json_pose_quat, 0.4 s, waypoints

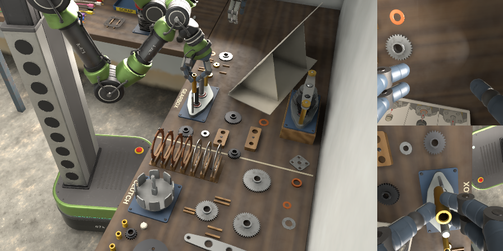R 472 -158 1019, -8 1 -100, -97 23 8, 4, tips 0 -12 145, 12 8 146, -12 10 146. L 619 316 978, 0 0 -100, 42 91 0, 67, tips 0 43 145, 12 -42 147, -12 -42 147. Base. Camera 548 -1189 1863, -7 69 -72, 100 9 -1
{"right": {"position": [0.472, -0.158, 1.019], "rotation": [0.026, 0.620, -0.784, -0.029], "gripper": 0.004, "thumb": [0.000, -0.012, 0.145], "index": [0.012, 0.008, 0.146], "middle": [-0.012, 0.010, 0.146]}, "left": {"position": [0.619, 0.316, 0.978], "rotation": [0.001, 0.215, 0.977, -0.001], "gripper": 0.067, "thumb": [0.000, 0.043, 0.145], "index": [0.012, -0.042, 0.147], "middle": [-0.012, -0.042, 0.147]}, "base": [0.000, 0.000, 0.000]}

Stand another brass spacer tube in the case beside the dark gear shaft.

{"right": {"position": [0.466, -0.151, 1.017], "rotation": [0.029, 0.634, -0.772, -0.034], "gripper": 0.000, "thumb": [0.000, -0.003, 0.141], "index": [0.012, 0.002, 0.144], "middle": [-0.012, 0.002, 0.143]}}
